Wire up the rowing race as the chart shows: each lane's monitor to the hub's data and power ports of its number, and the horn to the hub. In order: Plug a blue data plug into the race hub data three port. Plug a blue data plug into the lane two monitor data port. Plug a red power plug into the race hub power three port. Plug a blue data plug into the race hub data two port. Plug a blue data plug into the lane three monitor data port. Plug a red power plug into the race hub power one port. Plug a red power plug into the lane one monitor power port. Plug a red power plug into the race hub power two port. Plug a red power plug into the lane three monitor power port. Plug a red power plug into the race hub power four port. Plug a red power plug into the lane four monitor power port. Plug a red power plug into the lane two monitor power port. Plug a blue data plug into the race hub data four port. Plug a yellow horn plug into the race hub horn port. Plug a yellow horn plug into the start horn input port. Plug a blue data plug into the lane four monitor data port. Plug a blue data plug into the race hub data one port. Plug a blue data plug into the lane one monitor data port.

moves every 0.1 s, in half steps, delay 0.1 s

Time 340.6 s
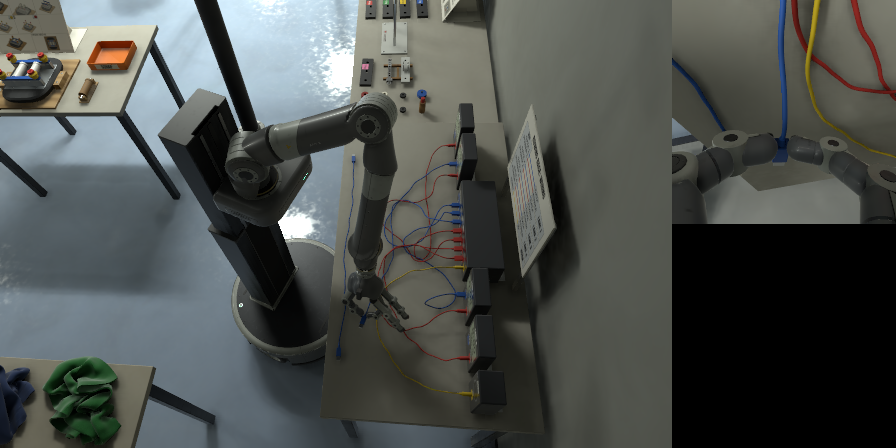C558 R492861380495589455593488466007t500482659i530626656m500513661r470626655e505709450

hold
hold
R511498499500492500500
R521496497501480502500
R527496496501472502500
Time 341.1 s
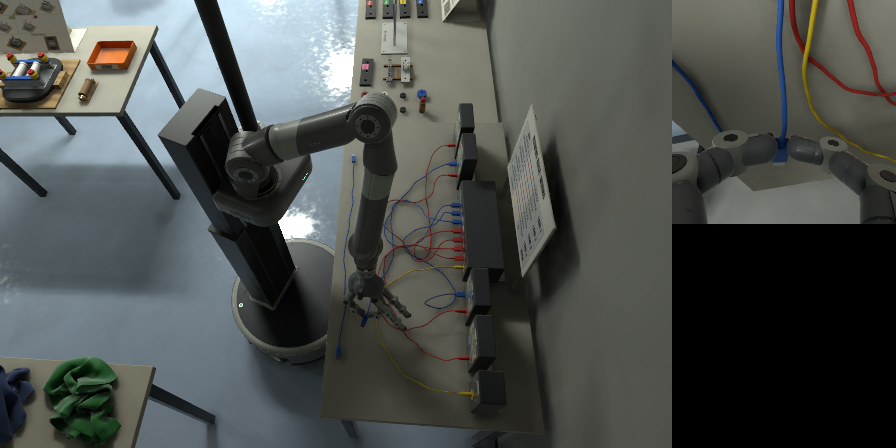C558 R494861380497589455595488470007t500482659i530626655m500513661r470626655e505709450

R533494495500468500500
R536494496500466500500
R536494496500466500500
R536494496500464500500
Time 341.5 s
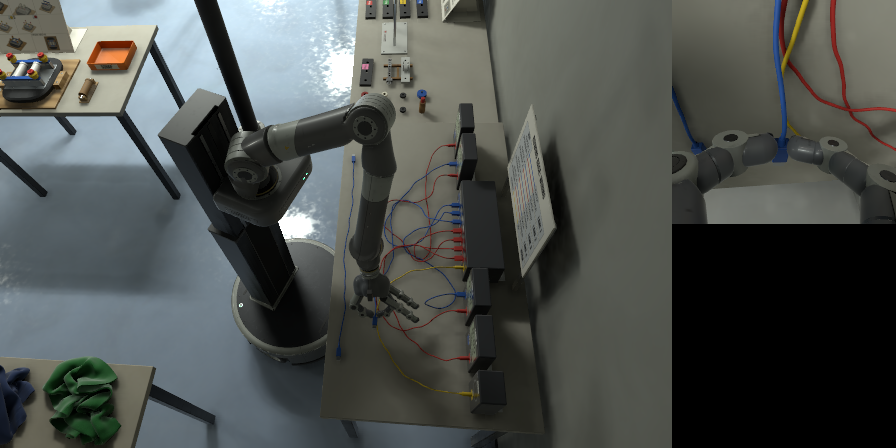C558 R503860379509589456599489498007t500482659i530626655m500513661r470626655e503706446

R535494495501464502500
R534494493500466500500
R534494493500466500500
R535494495500466500500
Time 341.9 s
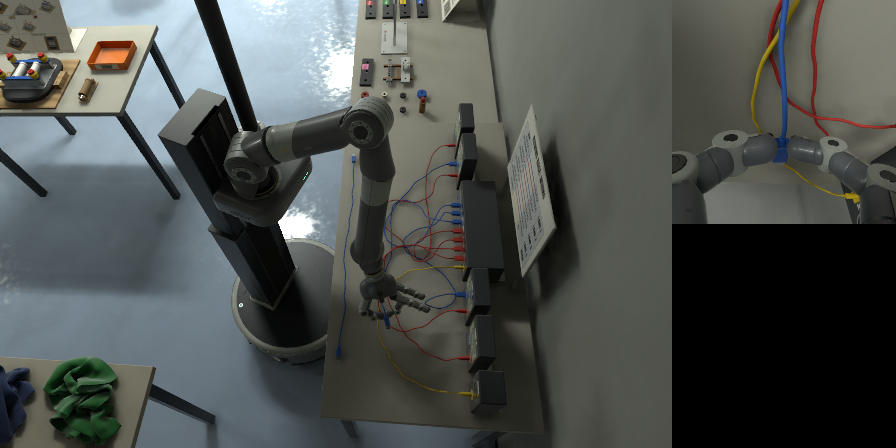C558 R511858378520589459596490525007t500482659i530626655m500513661r470626655e501704441

R537494494500464500500
R536494492500464500500
R535494490500466500500
R535494490500466500500
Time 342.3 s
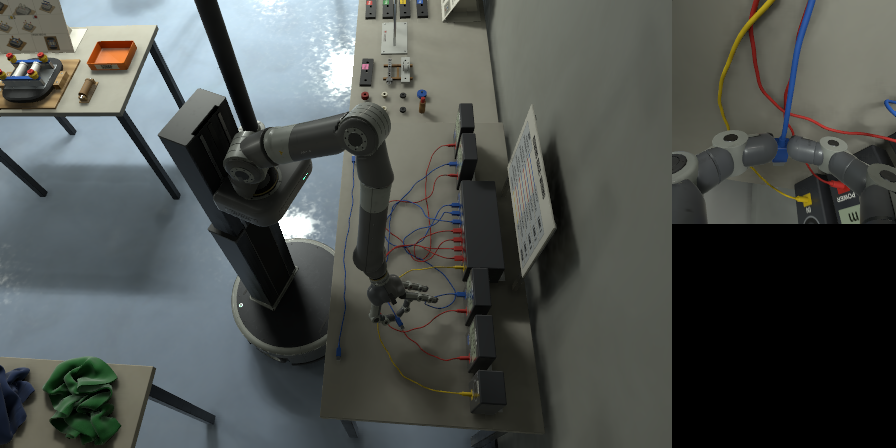C558 R519857376529589466586491551007t500482659i530626655m500513661r470626655e498703434

R535496490500466500500
R536496487500466500500
R537496489500464500500
R534496488500464500500
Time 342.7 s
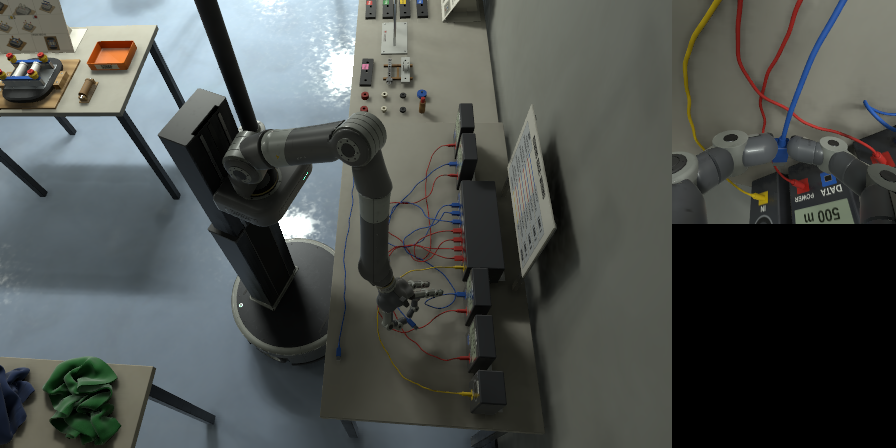C558 R528856374537589474569492572007t500482659i530626655m500513661r470626655e495702426

R533496486500466500500
R534496484500466500500
R534496482500466500500
R533498480500466500500
